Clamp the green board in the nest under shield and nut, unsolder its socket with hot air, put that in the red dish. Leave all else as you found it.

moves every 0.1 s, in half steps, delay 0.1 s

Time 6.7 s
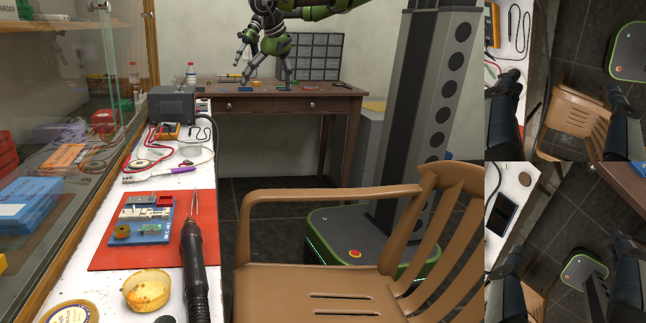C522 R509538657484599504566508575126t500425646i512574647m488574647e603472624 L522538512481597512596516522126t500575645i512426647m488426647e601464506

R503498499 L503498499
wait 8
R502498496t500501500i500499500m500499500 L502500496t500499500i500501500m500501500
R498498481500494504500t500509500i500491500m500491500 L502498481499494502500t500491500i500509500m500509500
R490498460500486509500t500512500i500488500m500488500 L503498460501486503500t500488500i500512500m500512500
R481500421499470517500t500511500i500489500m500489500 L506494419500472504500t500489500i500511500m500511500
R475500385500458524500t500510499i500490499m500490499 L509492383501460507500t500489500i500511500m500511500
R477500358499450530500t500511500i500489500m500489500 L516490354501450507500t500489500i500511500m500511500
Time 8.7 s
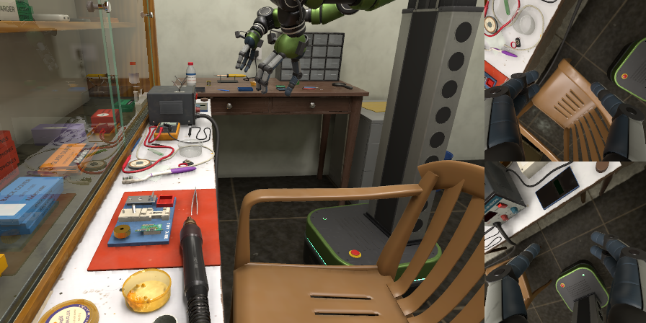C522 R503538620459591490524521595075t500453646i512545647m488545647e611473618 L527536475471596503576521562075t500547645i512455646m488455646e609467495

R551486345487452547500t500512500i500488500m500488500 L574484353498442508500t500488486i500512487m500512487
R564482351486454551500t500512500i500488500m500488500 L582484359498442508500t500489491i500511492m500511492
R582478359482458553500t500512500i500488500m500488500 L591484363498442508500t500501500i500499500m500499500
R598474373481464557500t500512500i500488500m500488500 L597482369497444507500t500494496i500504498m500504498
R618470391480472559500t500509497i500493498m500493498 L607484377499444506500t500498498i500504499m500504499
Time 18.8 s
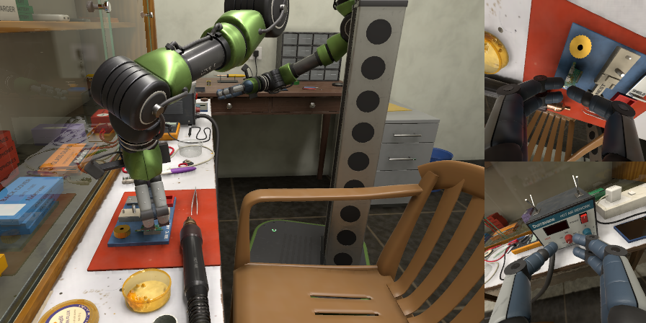C522 R484558571404526491498525597022t500480646i512519646m488519646e603497570 L466575374511599494466509593004t500511629i512490631m488490631e510489430

hold
hold
L503496503
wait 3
L502510501503500499500
L503518499
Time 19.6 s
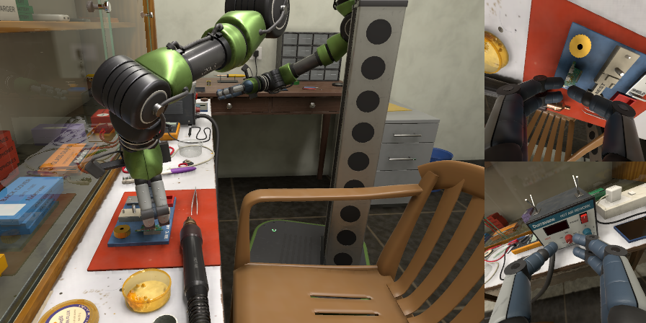C522 R484558571404526491498525597022t500480646i512519646m488519646e603497570 L466574374510599494466509593005t500511629i512490631m488490631e510490430

L503520499
L504514500
L502506501
hold
hold
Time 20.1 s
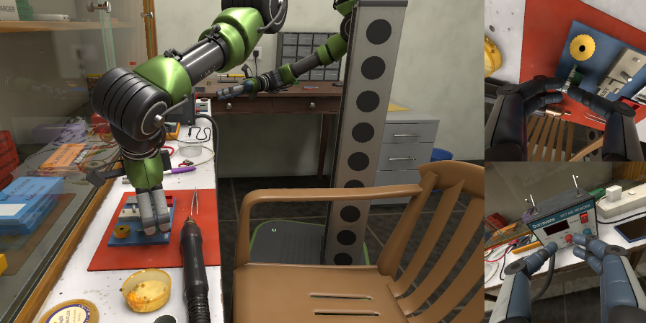C522 R484558571404526491498525597022t500480646i512519646m488519646e603497570 L467578374511599496466508594005t500511629i512490631m488490631e509488427

hold
Lt500495500i500505500m500505500
hold
Lt500495500i500505499m500505499
Lt500499499i500502499m500502499
Lt500499499i500502499m500502499
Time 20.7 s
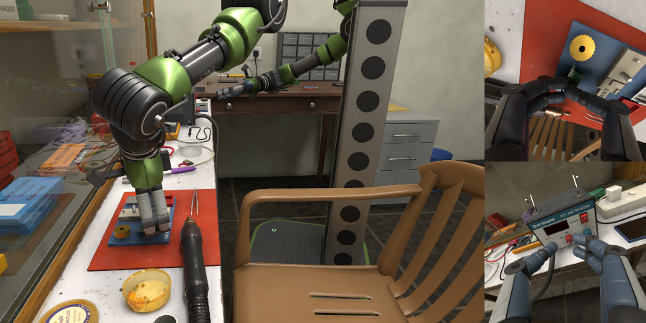C522 R484558571404526491498525597022t500480646i512519646m488519646e603497570 L466578374511599496466508594000t500507629i512495631m488495631e509488427

hold
Lt500499500
hold
hold
L502496501
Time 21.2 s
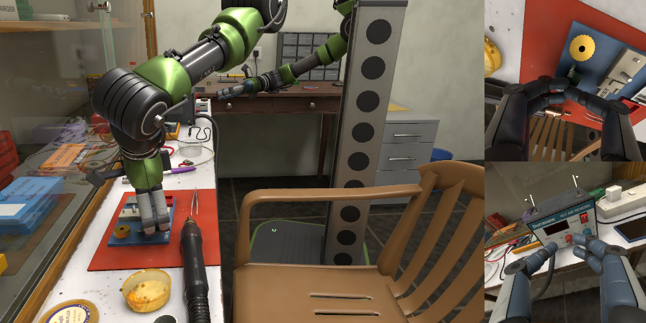C522 R484558571404526491498525597022t500480646i512519646m488519646e603497570 L467578374511599496466508594000t500506629i512496630m488496630e509488427

L502492501
L502486505
L501482512
L500486529
L498492543
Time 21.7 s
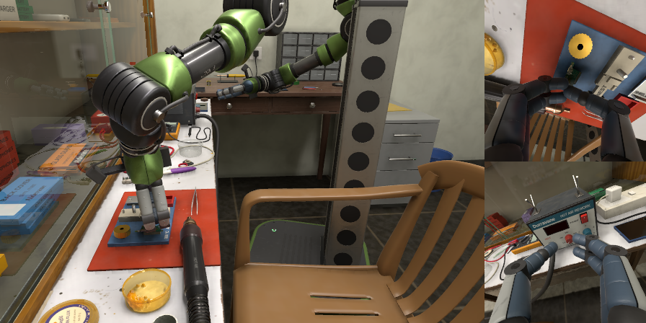C522 R484558571404526491498525597022t500480646i512519646m488519646e603497570 L466576374511599495466508594000t500506629i512496630m488496630e509489429

L497498556
L496500557500498500500
L499500550
L500498538
L499498522
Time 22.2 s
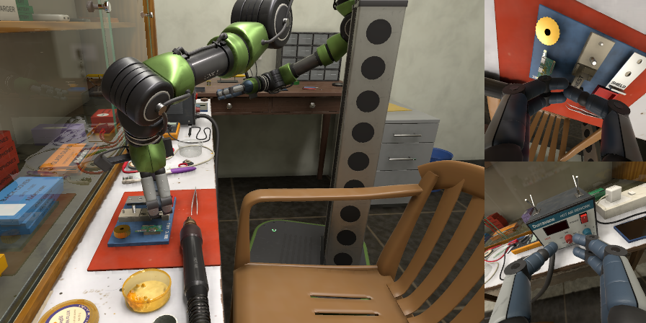C522 R484558571404526491498525597022t500480646i512519646m488519646e603497570 L466576385511599496465508593000t500506629i512496630m488496630e513495438

hold
hold
hold
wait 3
L505496476500502500500
L507494451500504500500t500501500i500499500m500499500
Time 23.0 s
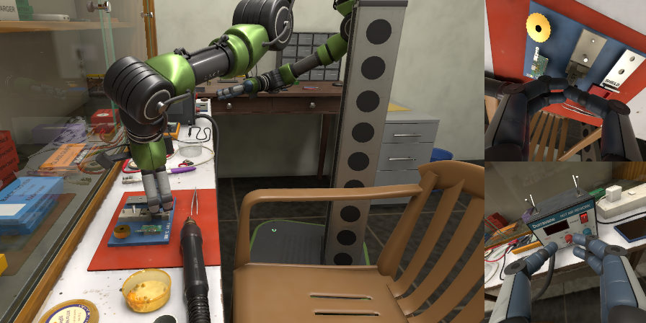C522 R484558571404526491498525597022t500480646i512519646m488519646e603497570 L465576386511599496465508593000t500506629i512496630m488496630e514496440

L506490428499506502500t500503500i500496500m500496500
L507490426497506501500t500505500i500495500m500495500
L506492448i500495500m500495500
L504494473
hold
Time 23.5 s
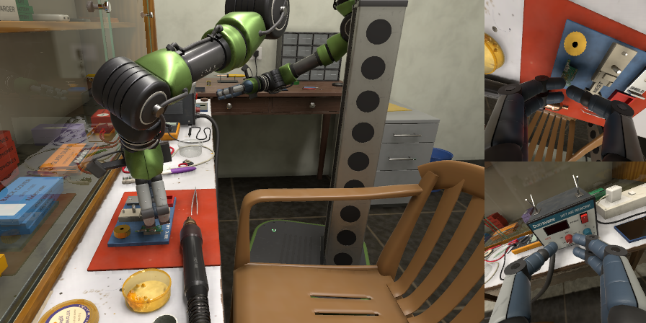C522 R484558571404526491498525597022t500480646i512519646m488519646e603497570 L466575374511599495468508594002t500510629i512491630m488491630e510490430

hold
hold
hold
hold
L502506501
L502514501502498501500
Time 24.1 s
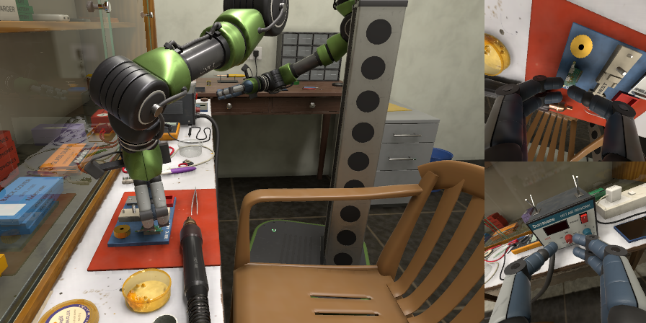C522 R484558571404526491498525597022t500480646i512519646m488519646e603497570 L466575373511599494468509594005t500511629i512490630m488490630e509489429

L502518501
L502516501
L503510499500498500500
L502506501
L502504501
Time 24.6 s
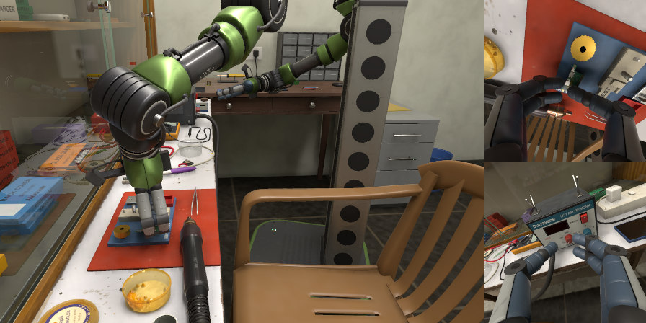C522 R484558571404526491498525597022t500480646i512519646m488519646e603497570 L467578373511599495467508594005t500511629i512490630m488490630e508487427

hold
hold
hold
Lt500497501i500504500m500504500
Lt500496501
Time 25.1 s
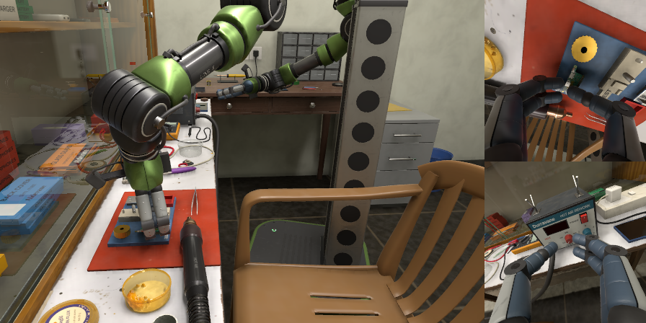C522 R484558571404526491498525597022t500480646i512519646m488519646e603497570 L467578373511599495467508594005t500511629i512490630m488490630e508487426

Lt500496501i500505500m500505500
Lt500501500i500501500m500500501
Lt500501500m500499500
Lt500499499i500502499m500501499
hold
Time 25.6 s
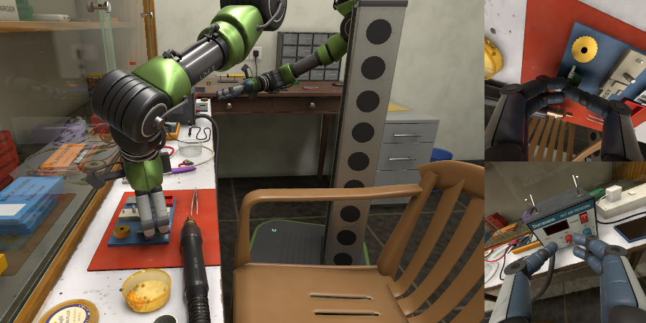C522 R484558571404526491498525597022t500480646i512519646m488519646e603497570 L467578373511599495467508594000t500508629i512493631m488493631e508487426

Lt500499500
hold
hold
L502494501
L501490503
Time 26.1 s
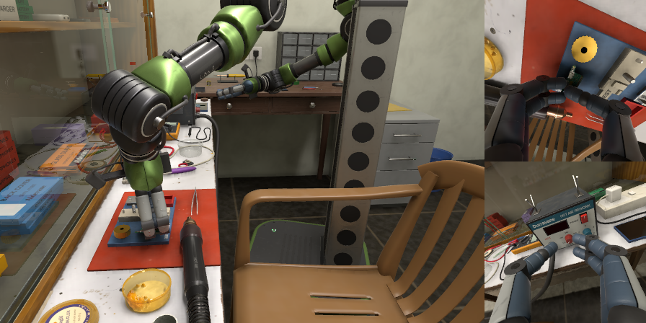C522 R484558571404526491498525597022t500480646i512519646m488519646e603497570 L467578373511599495467508594000t500507629i512493631m488494630e508487426

L502486505
L500482513
L500486529
L498492543499498502500
L497498556
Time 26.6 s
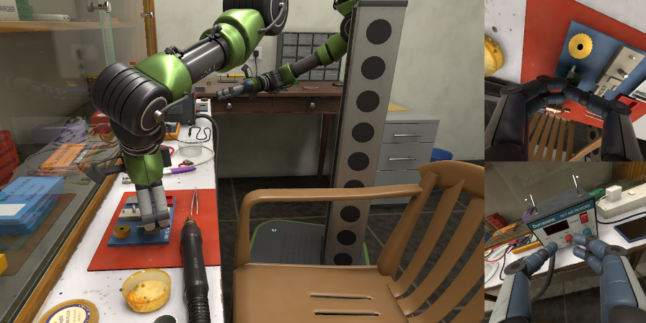C522 R484558571404526491498525597022t500480646i512519646m488519646e603497570 L466576374511599495467508594000t500507629i512493631m488494630e510489429

L495498559
L496498551500498500500
L500500539
L500500524
hold
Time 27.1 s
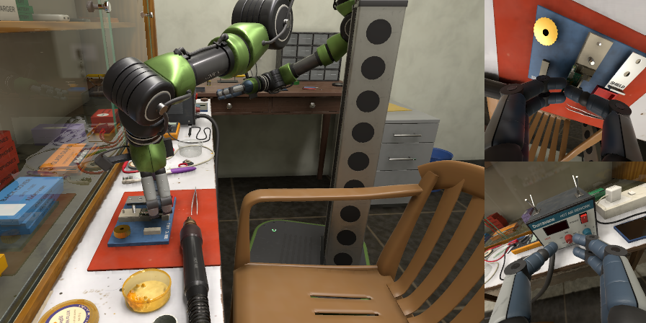C522 R484558571404526491498525597022t500480646i512519646m488519646e603497570 L466576385510599495465508593000t500507629i512493631m488494630e513496439

hold
hold
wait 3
L501502503500498500500
L501504503500496500500
L501506503
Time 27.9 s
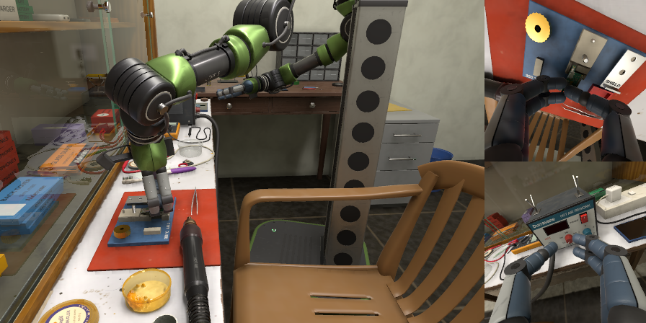C522 R484558571404526491498525597022t500480646i512519646m488519646e603497570 L465577386510599495465508593000t500507629i512493631m488494630e514496441

L502506501
L502506501500498500500
L502506501
L502504501
hold
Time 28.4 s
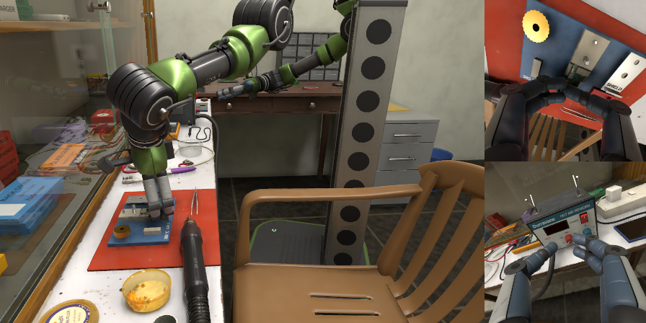C522 R484558571404526491498525597022t500480646i512519646m488519646e603497570 L465578386511599496463508593000t500507629i512493631m488494630e514496440

L502500501
hold
hold
hold
Li500501500
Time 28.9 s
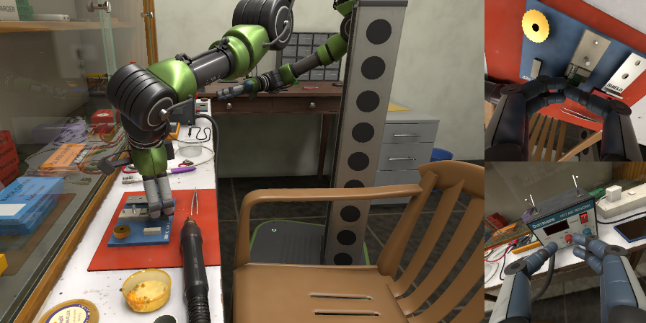C522 R484558571404526491498525597022t500480646i512519646m488519646e603497570 L465578386511599496463508593000t500507629i512493631m488494630e514496440

Li500501500
Lt500501500i500499500m500499500
Lt500503500i500498500m500497500
Lt500504500i500496499m500496500
Li500497500
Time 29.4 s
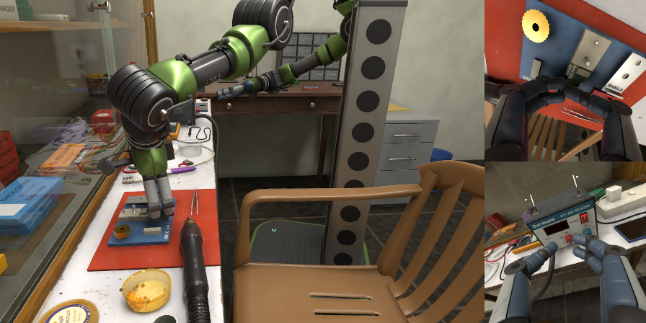C522 R484558571404526491498525597022t500480646i512519646m488519646e603497570 L465579386511599496463508593000t500508628i512492631m488493630e514496440

hold
Lt500502501
hold
L501494503t500502501
L501486503
L501474503499496502500
L500464504500490504500
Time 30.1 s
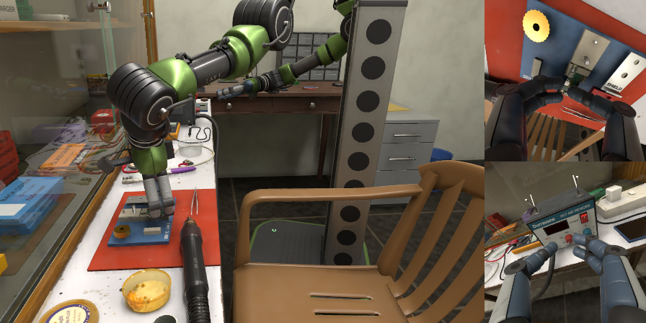C522 R484558571404526491498525597022t500480646i512519646m488519646e603497570 L465578386511599496463508592005t500512629i512490631m488490630e514496440

L499456506502480510500m500499501
L498454510503474512500
L498454510504468515500
L497456512504470515500
L498468508504478511500
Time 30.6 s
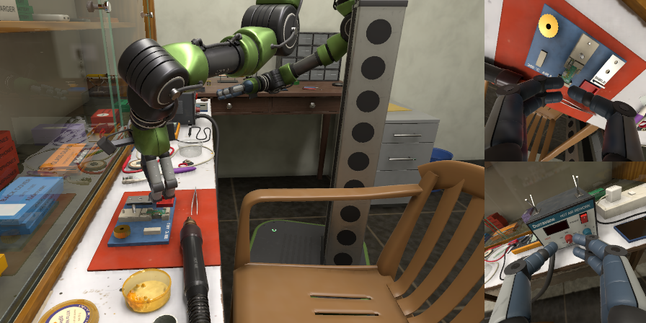C522 R484558571404526491498525597022t500480646i512519646m488519646e603497570 L465569388504600498448503586005t500512629i512490631m488490631e518499444

hold
L501494503501496503500
hold
hold
hold
hold
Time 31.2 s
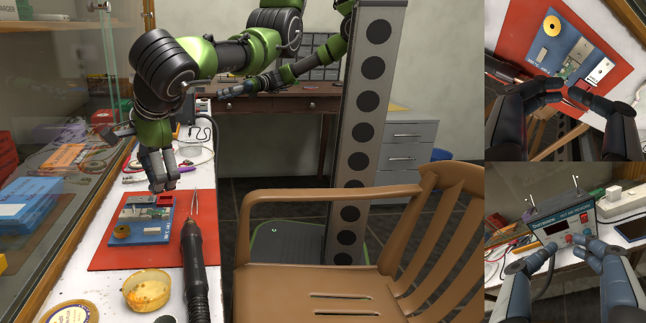C522 R484558571404526491498525597022t500480646i512519646m488519646e603497570 L464566389500600500442500581005t500512629i512490631m488490631e520501447

Lt500502503i500497502m500497502
Lt500516513i500484512m500484512
Lt500539519i500461518m500461518
Lt500553513i500448513m500448513
Lt500545504i500454504m500454504
hold
Lt500512497i500487497m500487497
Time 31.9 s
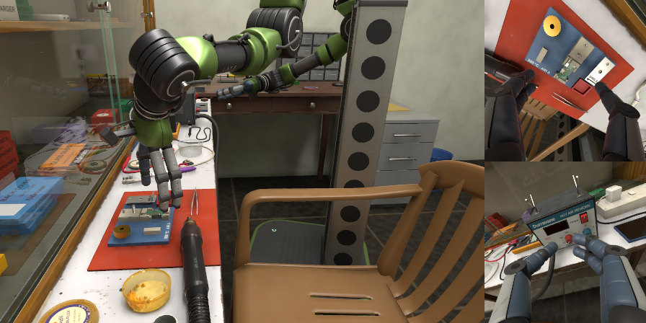C522 R484558571404526491498525597022t500480646i512519646m488519646e603497570 L464566389500600500442500582107t500563648i512439649m488439649e520501447

Lm500495499
Li500498499
L501498503500498500500t500492500i500508500m500508500
L500498504500494500500t500488500i500512500m500512500
L499500506500488500500t500489500i500511500m500511500
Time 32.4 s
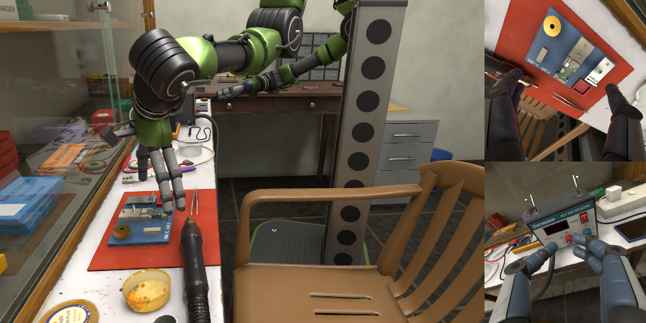C522 R484558571404526491498525597022t500480646i512519646m488519646e603497570 L464566389500600500442500581122t500570646i512431647m488431647e520501447

L498500508501482503500t500490499i500511499m500510499
L498500510501478503500t500489500i500511500m500510500
L497500512501474503500t500489500i500511500m500511500
L498500514501474503500t500488500i500512500m500511500
L498500514501474503500t500489500i500512500m500511500
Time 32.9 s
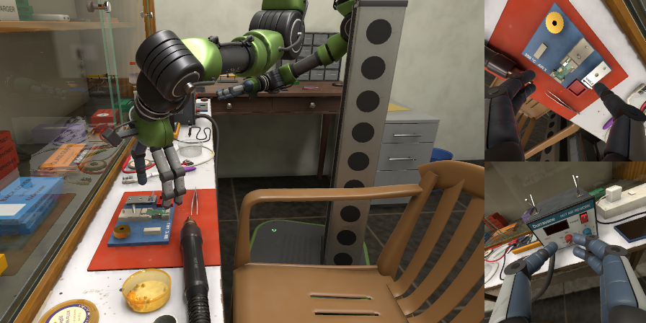C522 R484558571404526491498525597022t500480646i512519646m488519646e603497570 L463566390499600501431499572087t500553646i512449647m488448647e522502449

L496500514501474503500t500489500i500512500m500511500
L496502514501474503500t500489500i500512500m500511500
L496502514501474503500t500488500i500512500m500512500
L497500512501474503500t500488500i500510500m500512500
L497500512501474503500t500495500i500505500m500505500
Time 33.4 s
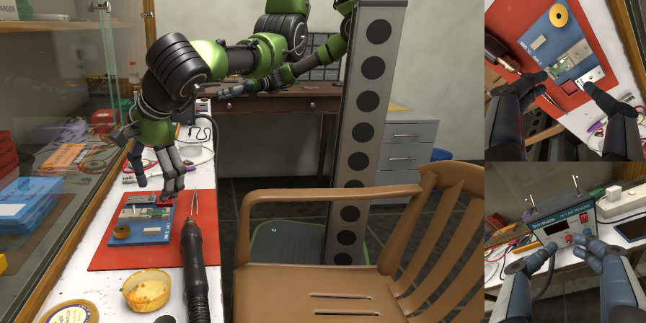C522 R484558571404526491498525597022t500480646i512519646m488519646e603497570 L462567393497600501419497558052t500535646i512467647m488465647e525503454

L497500512500474504500t500496500i500504500m500506500
L496500514498474504500t500494498i500505499m500505499
L498502514499474502500t500498500i500502500m500503500
L497500512501474503500m500501500
L499502513501474503500
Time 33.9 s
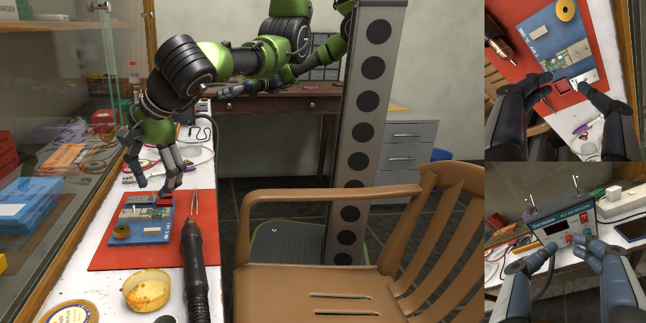C522 R484558571404526491498525597022t500480646i512519646m488519646e603497570 L461567395495600501409495542038t500528645i512473646m488472647e527505459

L497500512501474503500
L496500514501474503500
L496502514501474503500
L496500514500474504500
L496502514501474503500
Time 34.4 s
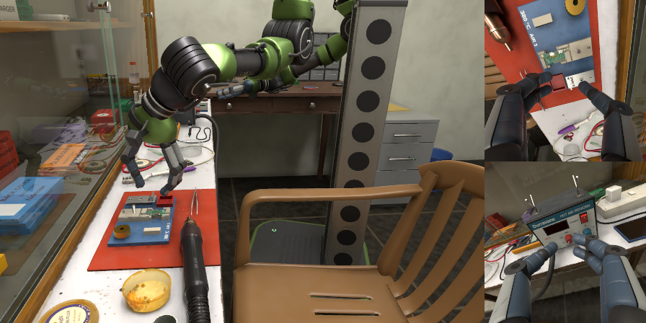C522 R484558571404526491498525597022t500480646i512519646m488519646e603497570 L460568397493600500403493524040t500529646i512472647m488472647e530506463

L497500512501474503500
L497500512501474503500
L497502512501474503500
L496502514501474503500
L496500514501474503500
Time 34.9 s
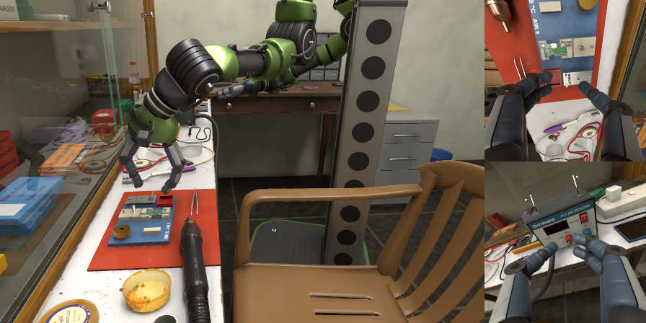C522 R484558571404526491498525597022t500480646i512519646m488519646e603497570 L459568400491600500401491505040t500529646i512472647m488472647e533507468

L497500512499476502500
L498500508499480502500
L498500505499486502500
L500500504
hold
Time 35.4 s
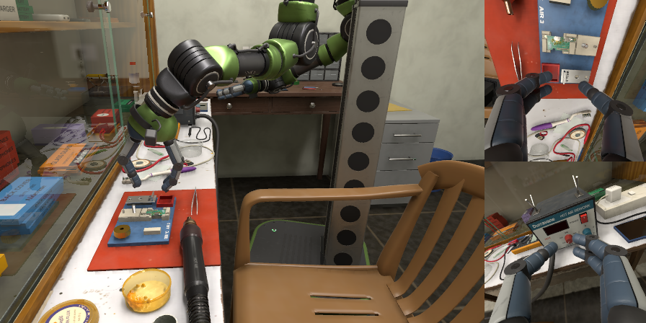C522 R484558571404526491498525597022t500480646i512519646m488519646e603497570 L459569402490599499401490490040t500529646i512472647m488472647e535507471

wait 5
L502502501t500491500i500509500m500509500
L502506501t500487500i500512500m500512500
L502514501500502500500t500493500i500505500m500505500
L500520500t500495498i500504499m500504499
L500522500t500497500i500504500m500504500
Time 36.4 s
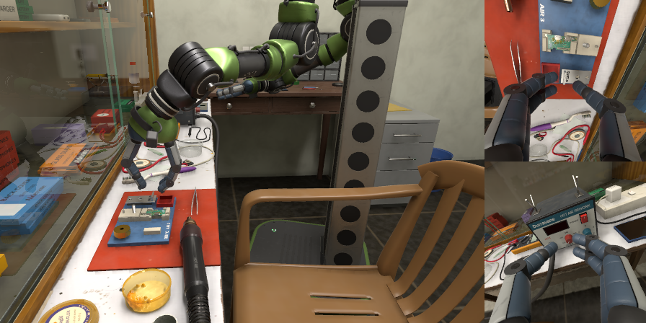C522 R484558571404526491498525597022t500480646i512519646m488519646e603497570 L459570402490599499401490490021t500519646i512481647m488481647e535507471

L500520500500502500500t500497499i500503499m500503499
L502516501t500496499i500503499m500503499
L502512501t500499500i500502500m500502500
Lt500498500i500501500m500502500
L502504501t500498500i500502500m500502500
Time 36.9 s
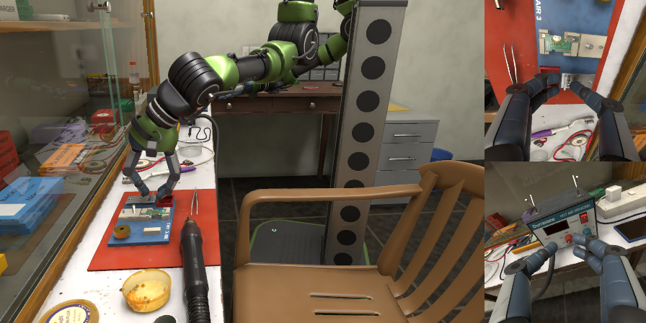C522 R484558571404526491498525597022t500480646i512519646m488519646e603497570 L459574402490599499401490491014t500515645i512485646m488485646e535507471

Lt500501500i500499500m500499500
L500500500t500498500i500502500m500502500
Lt500498499
Lt500497499i500503499
Lm500502499
hold
Lt500499500i500501500
Lm500501500
Lt500500501i500500501m500500501
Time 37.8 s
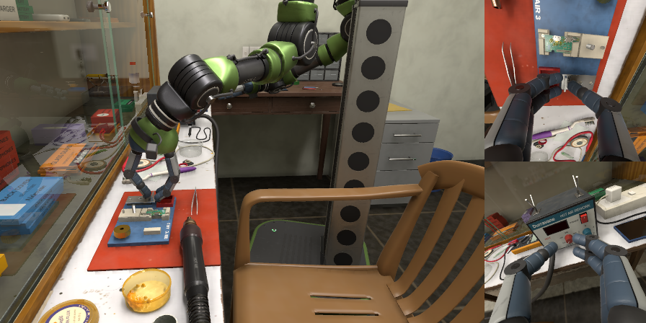C522 R484558571404526491498525597022t500480646i512519646m488519646e603497570 L458575402490599499401490491006t500511644i512488646m488488646e534507470

Lt500499501i500502501m500502501
Lt500498501i500503501m500503501
Lt500497501i500504501m500504501
Lt500496500i500504500m500504500
Lt500496500i500505500m500505500
Lt500498499i500502499m500502499
Lt500496498i500503498m500503498
hold
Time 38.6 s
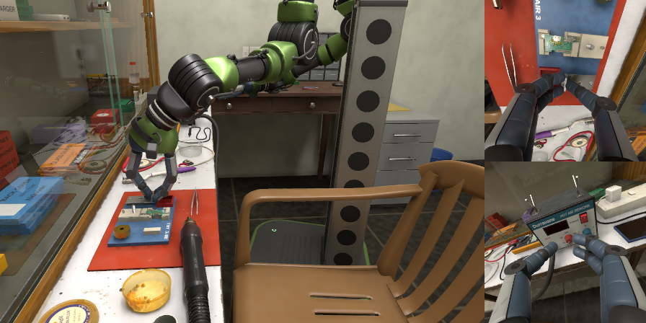C522 R484558571404526491498525597022t500480646i512519646m488519646e603497570 L459575402490599499401490491000t500509646i512492647m488492647e534507471

Lt500494498i500505498m500505498
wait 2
L502496501
L502490501
L502476501
L502466496
L503466484
L504472467
